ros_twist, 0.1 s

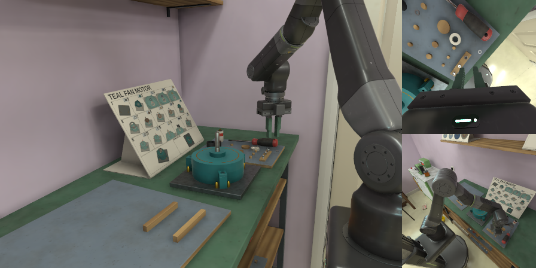R 373 -407 91, 0 0 -100, -77 -64 0, 20. Base. Camera 187 648 403, 39 -88 -28, -92 -40 -3

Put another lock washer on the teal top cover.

twist: {linear: {x: -0.037, y: -0.125, z: -0.112}, angular: {x: 0.00, y: 0.00, z: 0.07}}
gripper: {position: 0.020}
cmd_vel: {linear: {x: 0.000, y: 0.000}, angular: {z: 0.00}}
